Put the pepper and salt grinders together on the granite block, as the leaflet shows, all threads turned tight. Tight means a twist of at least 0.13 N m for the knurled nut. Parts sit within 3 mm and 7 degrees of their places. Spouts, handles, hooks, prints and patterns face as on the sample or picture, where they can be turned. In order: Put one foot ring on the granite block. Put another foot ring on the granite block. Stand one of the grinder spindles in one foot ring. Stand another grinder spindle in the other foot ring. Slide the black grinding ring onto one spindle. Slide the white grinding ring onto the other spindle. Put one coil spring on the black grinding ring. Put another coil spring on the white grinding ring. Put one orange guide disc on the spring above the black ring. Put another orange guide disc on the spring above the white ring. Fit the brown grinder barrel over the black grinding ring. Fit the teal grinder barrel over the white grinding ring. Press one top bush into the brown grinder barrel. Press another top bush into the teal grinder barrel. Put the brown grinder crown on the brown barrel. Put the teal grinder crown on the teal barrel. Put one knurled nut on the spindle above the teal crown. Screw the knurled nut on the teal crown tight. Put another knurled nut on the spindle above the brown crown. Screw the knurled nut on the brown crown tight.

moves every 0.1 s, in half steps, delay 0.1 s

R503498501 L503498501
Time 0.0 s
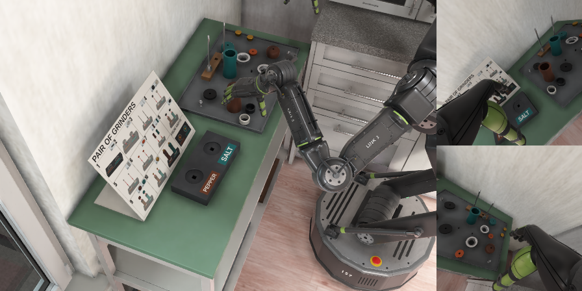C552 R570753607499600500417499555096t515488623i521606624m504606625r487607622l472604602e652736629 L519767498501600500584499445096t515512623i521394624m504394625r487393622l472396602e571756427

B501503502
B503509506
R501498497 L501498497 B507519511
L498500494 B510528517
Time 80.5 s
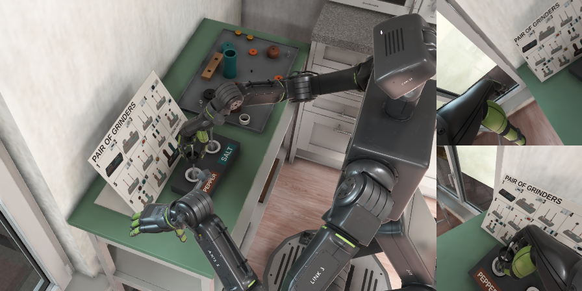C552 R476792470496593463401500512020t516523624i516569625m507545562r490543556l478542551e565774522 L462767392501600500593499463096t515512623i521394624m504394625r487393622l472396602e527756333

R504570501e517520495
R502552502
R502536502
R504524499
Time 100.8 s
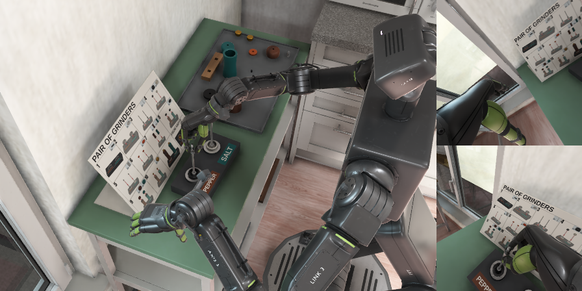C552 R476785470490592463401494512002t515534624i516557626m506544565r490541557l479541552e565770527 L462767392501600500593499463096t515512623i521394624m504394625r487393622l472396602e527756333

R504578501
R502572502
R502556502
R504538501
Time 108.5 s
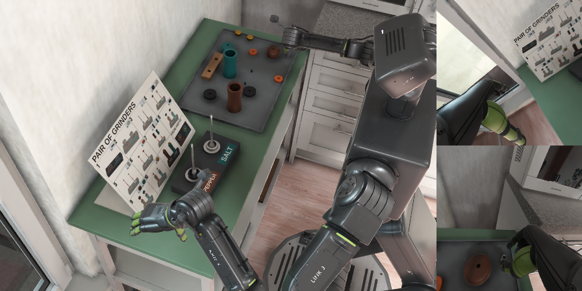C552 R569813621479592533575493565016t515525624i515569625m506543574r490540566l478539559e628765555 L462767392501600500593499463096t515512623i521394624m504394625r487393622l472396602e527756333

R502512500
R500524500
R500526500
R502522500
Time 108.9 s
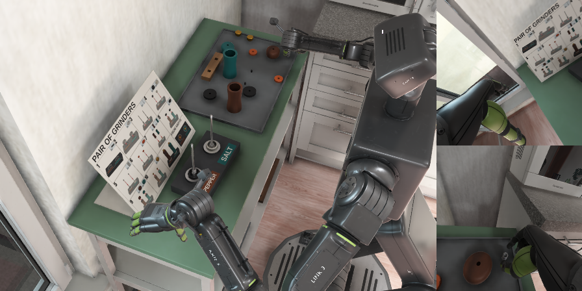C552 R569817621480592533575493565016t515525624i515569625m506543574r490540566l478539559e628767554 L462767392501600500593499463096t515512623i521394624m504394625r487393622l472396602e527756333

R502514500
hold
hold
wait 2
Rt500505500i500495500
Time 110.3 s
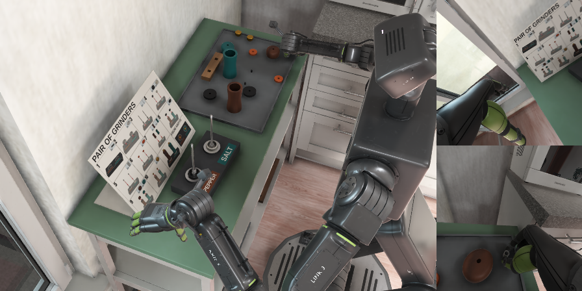C552 R569820621480592533575493565003t515533625i516559626m506544574r490540566l478539559e627768553 L462767392501600500593499463096t515512623i521394624m504394625r487393622l472396602e527756333

Rt500508497i501493497m500500497r500500497l501500497
hold
Rt500508498i501492498m500500497r500500497l501500497
Rm500500497r500500497
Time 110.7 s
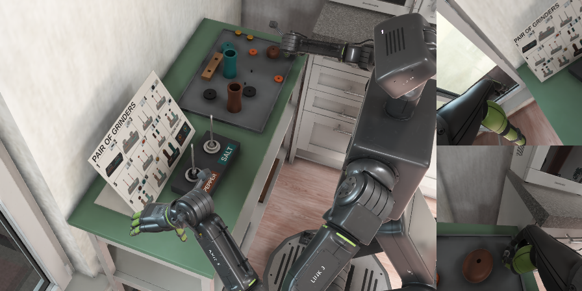C552 R569820621480592533575493565001t515534624i516558625m507544571r490540563l479539557e627768553 L462767392501600500593499463096t515512623i521394624m504394625r487393622l472396602e527756333

R502496498t501508498m500500497r500500497l500500498
R499480496500498500500
R496462491m500500497r500501497l500501498
R482452469500492500500e512482510
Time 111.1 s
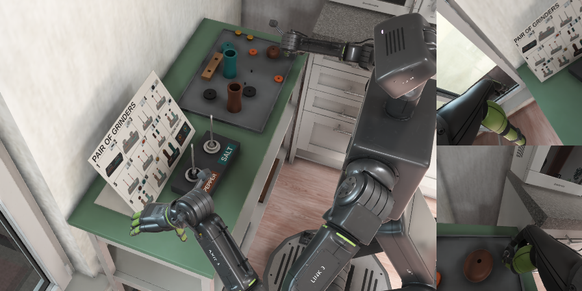C552 R568817621479592533575493566002t515534624i516558626m507544568r490540560l479539554e627768554 L462767393501600500593499463096t515512623i521394624m504394625r487393622l472396602e527756333

R468450445500482500500
R462456434500474500500m500501498r500501499l500501499
R460466434498466500500
R463474440498462500500
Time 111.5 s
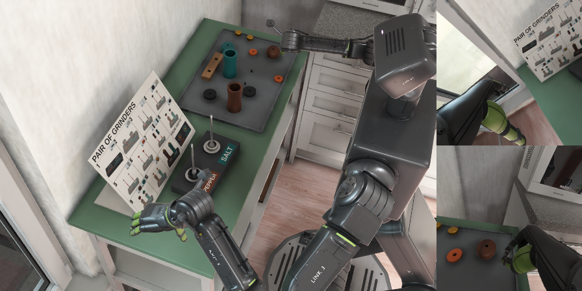C552 R561808609474592530564493577002t515534624i516558626m507545565r490541558l479541552e631764555 L462767392501600500593499463096t515512623i521394624m504394625r487393622l472396602e527756333

R466476445500462500500
R468478447500464500500e518478509
R468478447498462500500
R469478449498462500500
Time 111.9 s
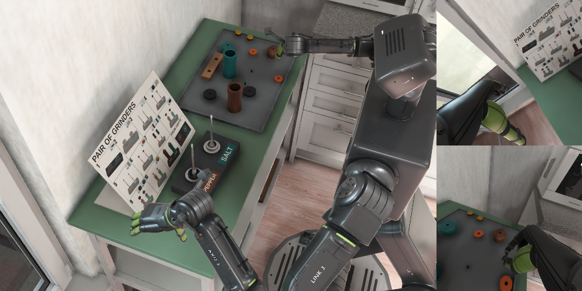C552 R553803597467592521540493592002t515534624i516558626m507545565r490541558l478541552e635761556 L462767392501600500593499463096t515512623i521394624m504394625r487393622l472396602e527756334

R467478449500464500500
R469478449500464500500
R469478449498462502500
R469476449498462502500
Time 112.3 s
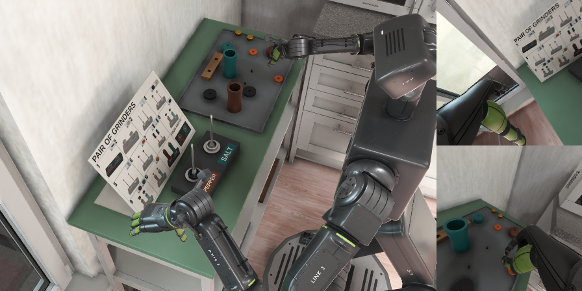C552 R545798585463592511512493599002t515534624i516558626m507545565r490541558l478541552e636757558 L462767392501600500593499463096t515512623i521394624m504394625r487393622l472396602e527756334

R467476449500462500500e499482508
R467478449500462500500e495484507
R466478447500462500500e495490505
R466476447500464500500e491494506
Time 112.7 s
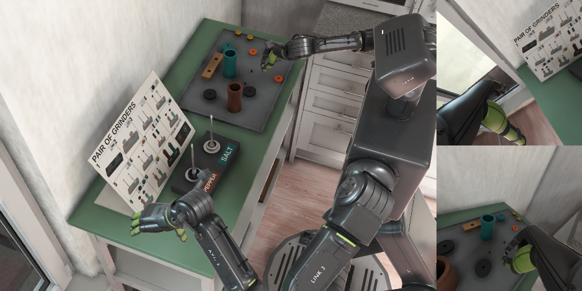C552 R537794573462592500483493598002t515534624i516558626m507545565r490541558l478541552e636754559 L462767392501600500593499463096t515512623i521394624m504394625r487393622l472396602e527756334

R466478447498464500500
R467478449498462500500
R466478447500462500500
R469476449500462502500
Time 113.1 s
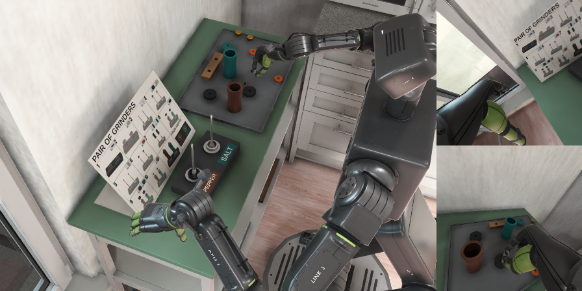C552 R529789561464593489456493590002t515534624i516558626m507545565r490541558l478541552e634753560 L462767392501600500593499463096t515512623i521394624m504394625r487393622l472396602e527756334

R469476449498462502500
R467478449498464500500
R464478447500464500500
R466478447500462500500
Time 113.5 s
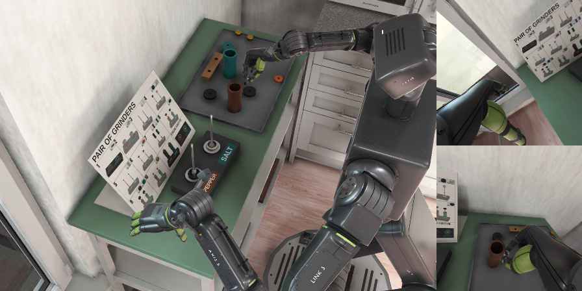C552 R521785550468593480433493574002t515534624i516558626m507545565r490541558l478541552e628755561 L462767392501600500593499463096t515512623i521394624m504394625r487393622l472396602e527756333

R466478447500462500500
R466478447500462500500
R468478447498462500500
R468478447498464500500
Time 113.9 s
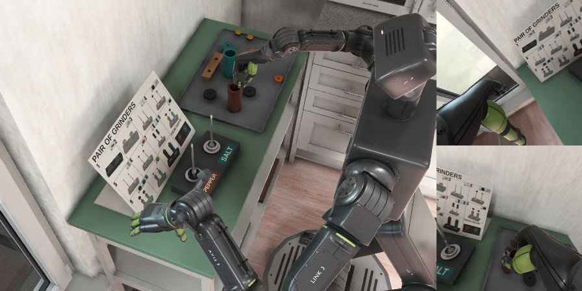C552 R514780537476593471414493551002t515534624i516558626m507545565r490541558l478541552e619758560 L462767392501600500593499463096t515512623i521394624m504394625r487393622l472396602e527756333

R466476447500464500500
R466478447500462500500
R469478451500466500500
R483486471500480500500
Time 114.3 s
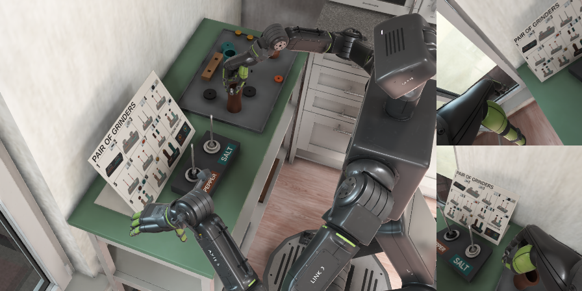C552 R506776525485593466403494525002t515534624i516558626m507545565r490541558l478541552e607760559 L462767392501600500593499463096t515512623i521394624m504394625r487393622l472396602e527756333

R496494491
hold
R504498499498500502500
R502498500
